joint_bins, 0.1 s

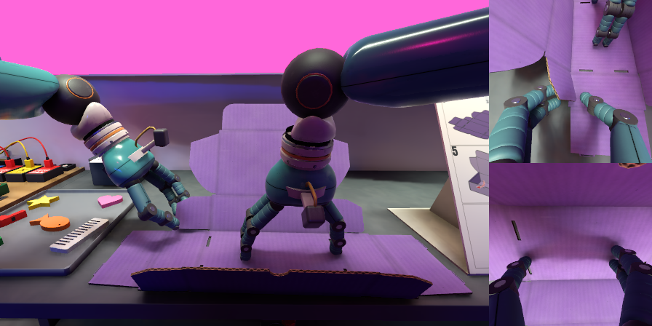R joints 85 41 -79 93 71 -75 -18, 510 -71 19, 19 2 -98, -2 100 1, 120, tips 0 -69 146, 12 69 147, -12 68 147. L joints 76 50 -69 70 113 -59 20, 574 120 39, 4 -58 -82, -100 4 -7, 29, tips 0 23 145, 12 -24 147, -12 -22 146. Torso joints 470. Base. Head 0 17. Camera 200 0 246, 96 0 -30, 0 -100 0

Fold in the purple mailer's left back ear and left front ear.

128 128 128 128 128 128 128 213 128 128 128 128 127 128 128 128 128 132 129 125 138 122 129 142 58 128 128 128 128 128 128 128 128 128 128 128 128 128 128 128
